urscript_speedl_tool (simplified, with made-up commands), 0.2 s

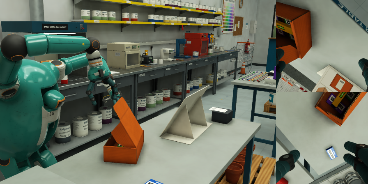R -144 305 1167, 21 98 -3, 85 -17 49, 76, tips 0 -47 145, 12 46 147, -12 45 147. L -86 500 1587, 42 80 -42, 12 41 90, 126, tips 0 73 146, 12 -72 147, -12 -72 147. Base. Camera 1438, 0 23 97, 100 -1 0

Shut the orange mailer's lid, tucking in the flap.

right: speedl(in_tool([0.000, 0.000, 0.000, 0.00, 0.00, 0.00]), a=5)
right: rq_move(101)
right: set_thumb([0.000, 0.000, 0.000])
right: set_index([0.000, 0.000, 0.000])
right: set_middle([0.000, 0.000, 0.000])
left: speedl(in_tool([0.000, 0.000, 0.000, 0.00, 0.00, 0.00]), a=5)
left: rq_move(1)
left: set_thumb([0.000, 0.000, 0.000])
left: set_index([0.000, 0.000, 0.000])
left: set_middle([0.000, 0.000, 0.000])
set_base([0.067, 0.067, -0.11])
